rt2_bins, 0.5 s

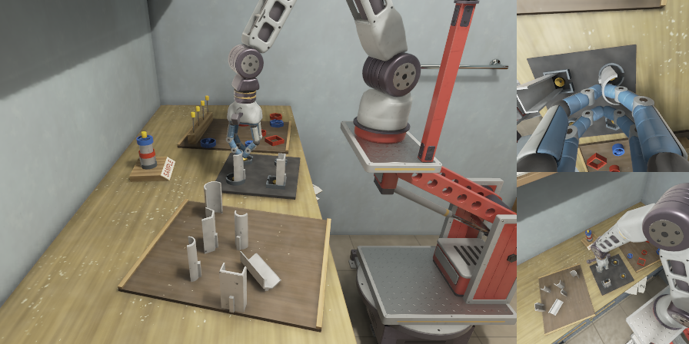R 706 148 106, 2 0 -100, 97 -25 2, 0, tips 18 -6 146, 18 7 146, -18 6 146, -18 -5 146. Base. Camera 672 1064 531, -1 -88 -48, -100 0 1

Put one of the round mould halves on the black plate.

0 128 128 126 128 128 128 255 128 124 131 128 135 133 128 135 133 128 120 133 128 128 128
